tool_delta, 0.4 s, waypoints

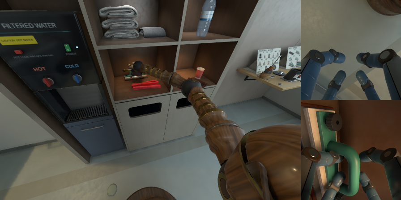R -157 436 976, -24 50 83, 58 -62 54, 49, tips 0 -34 178, 36 1 179, -1 35 179, -30 0 175. L -552 649 -302, 0 100 0, 96 0 29, 40, tips 0 30 179, 30 0 179, 0 -29 179, -30 0 179. Base. Head -17 40. Camera 1425, 0 65 76, 100 0 0

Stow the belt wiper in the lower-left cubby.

R499499495502500499484t500507497i487499495m501486494r503500499 L500500500500500500499t500500500i500500500m500500500r500500500 B500500500 E501502
